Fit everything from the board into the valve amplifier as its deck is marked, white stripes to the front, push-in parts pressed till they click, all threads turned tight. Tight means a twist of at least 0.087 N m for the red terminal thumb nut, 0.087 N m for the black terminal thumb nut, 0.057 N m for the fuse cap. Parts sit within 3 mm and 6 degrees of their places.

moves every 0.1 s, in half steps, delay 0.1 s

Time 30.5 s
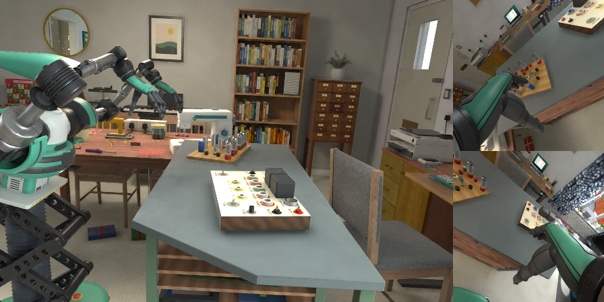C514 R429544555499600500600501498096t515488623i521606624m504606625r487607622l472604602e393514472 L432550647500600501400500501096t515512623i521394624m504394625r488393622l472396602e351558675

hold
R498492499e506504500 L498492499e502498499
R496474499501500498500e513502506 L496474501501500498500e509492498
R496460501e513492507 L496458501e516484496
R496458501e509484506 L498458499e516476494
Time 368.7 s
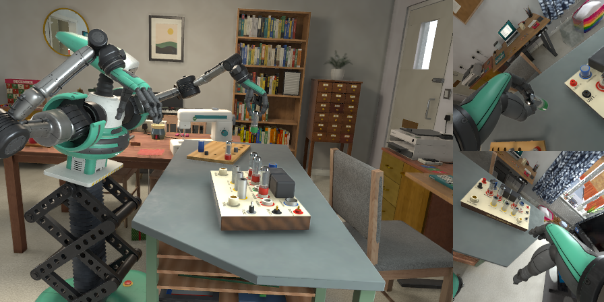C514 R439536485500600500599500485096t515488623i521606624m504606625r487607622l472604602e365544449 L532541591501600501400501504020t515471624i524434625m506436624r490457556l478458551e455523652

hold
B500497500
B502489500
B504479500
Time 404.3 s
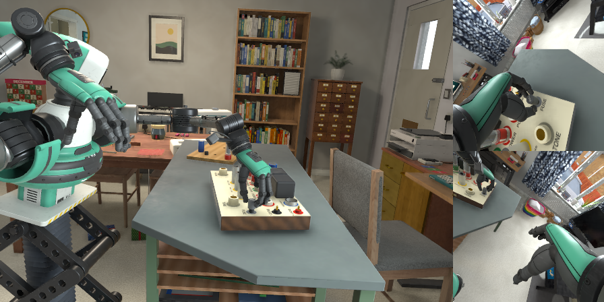C514 R440536406500600500599500485096t515488623i521606624m504606625r487607622l472604602e365544370 L523586467500600500414500551024t515473624i524434625m506434626r491460562l479461555e463548557

L499498497502382501500r500500502l500500502
L499498497502382501500t500496500i500503500m500505499r499500504l500499503
L498500499502386501500t500495500i500504500m500506499
L498500499504398501500t500495500m500506499
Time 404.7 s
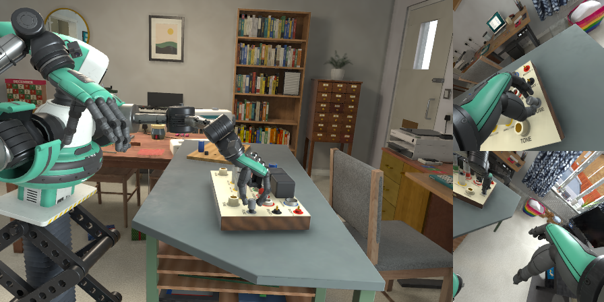C514 R440536406500600500599500485096t515488623i521606624m504606625r487607622l472604602e365544370 L523586467500600499405500468021t515472624i523435625m506436625r490460565l479461559e462544540

L496500500504434501500t501500500i500504500m500504500
L496502500502472501500i500504500m500499500
Lt500496499i500499500m500502499
Lt501488497i499502499m500505498r500500498l500500498
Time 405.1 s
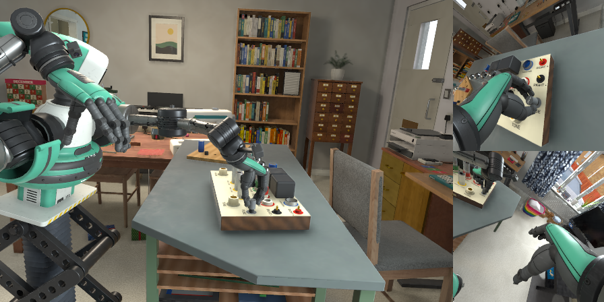C514 R440536405500600500599500485096t515488623i521606624m504606625r487607622l472604602e365544370 L523586467501600500425501434018t515472625i524439625m506439625r490460566l479461560e457544523

Lt501486496i499503498r500500497l501500497
Lt501489497
L502500501500520500500t501488497i499506499m499506498r500500497l501499497e511494526
L502498501499558502500t500487496i499506498m499507497r500500497
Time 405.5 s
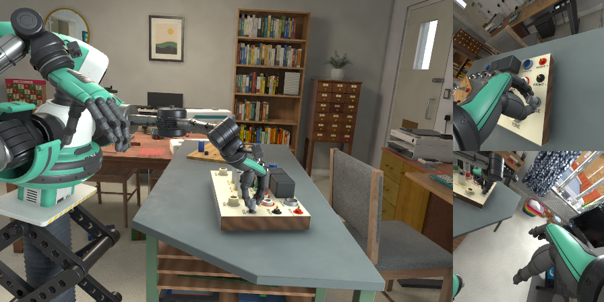C514 R440536405500600500599500485096t515488623i521606624m504606625r487607622l472604602e365544370 L522586467500600500424501435015t516469624i523438625m507439625r490460563l479461557e457544522

L501498503497590501500t501486496l500500498
L501500503498608499500t501484495i499507498m500508497r500500497l500500498e527506622
L501498503498616499500t501482494i499507498m500508497l500500498
L501498503497618501500t501481494i499508498r500499497l500499498
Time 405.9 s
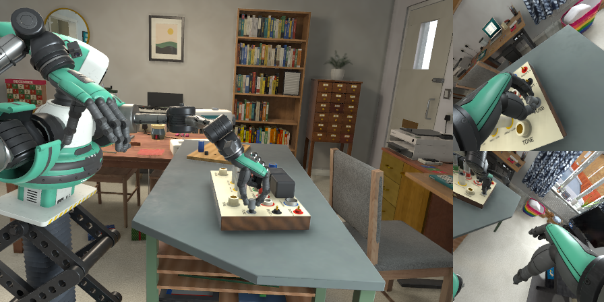C514 R440536406500600500599500485096t515488623i521606624m504606625r487607622l472604602e365544370 L522586467500600501400500497014t516469624i523439625m506440625r490460560l479460554e463544542

L502498501497616501500m500508496l500499498e500522571
L502498501498610499500t500481494i499508497r500499498
L502498501496602499500
L502496501496598500500r500499499l500499499
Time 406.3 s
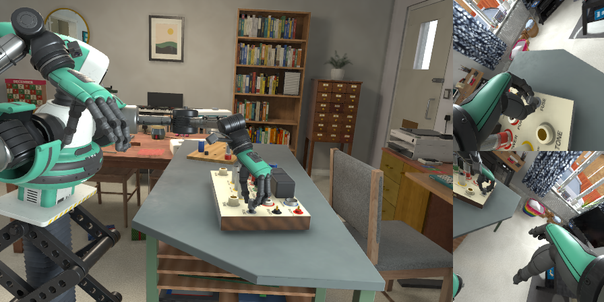C514 R440536406500600500599500485096t515488623i521606624m504606625r487607622l472604602e365544370 L523586467500600501430499571014t516468624i523439625m506440625r490459557l478459552e464549556

L502496501497598501500
L503496499496588499500t499489497i499505499m500505498
L501496498496560499500t500498500i500501500m500501500l500501500
L500496500498532499500t500501500i500499500m500499500r500501500l500501501
